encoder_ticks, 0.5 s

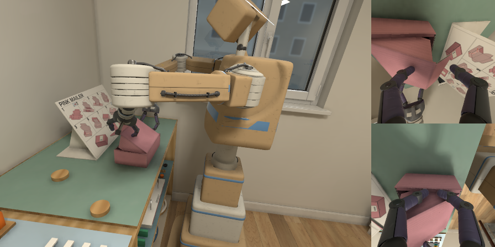R joints 94 16 -107 86 -60 8 -19, 419 -97 97, 1 24 -97, -100 -1 -1, 16, tips 0 -17 143, 0 16 144. L joints 93 35 -102 105 -42 -11 -16, 474 97 163, 37 -49 -79, 93 23 29, 74, tips 0 44 146, 0 -47 146. Torso joints 558. Base. Camera 114 813 530, 11 -92 -37, -99 -15 8
3114,2233,827,3031,1361,2138,1829,16,0,-17,143,0,16,144,3102,2447,886,3240,1571,1924,1863,74,0,44,146,0,-47,146,558,0,0,2048

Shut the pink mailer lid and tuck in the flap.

3106,2229,823,3025,1364,2140,1824,26,0,-21,146,0,21,146,3101,2301,916,3038,1476,2108,1968,65,0,44,146,0,-38,147,557,0,0,2048
